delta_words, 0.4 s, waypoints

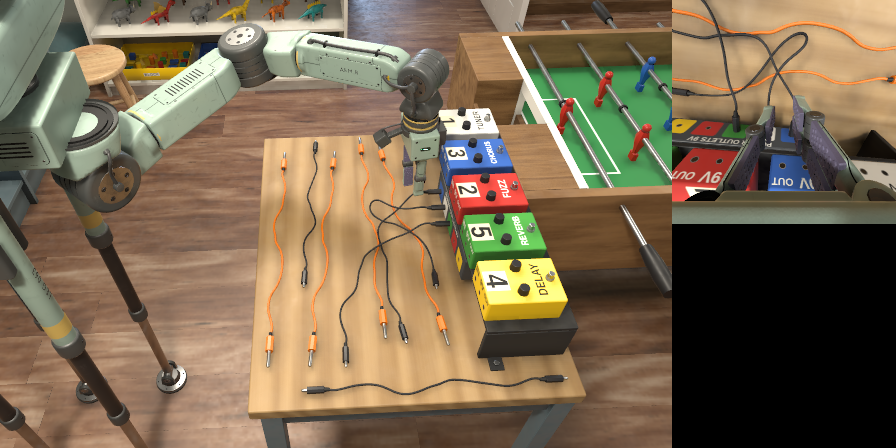R 158 751 815, 6 100 1, -16 0 99, 21. Base. Camera 843, 0 73 68, 100 0 0

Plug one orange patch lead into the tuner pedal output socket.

R left 20 up 3 away 62 ccw 28 open 15
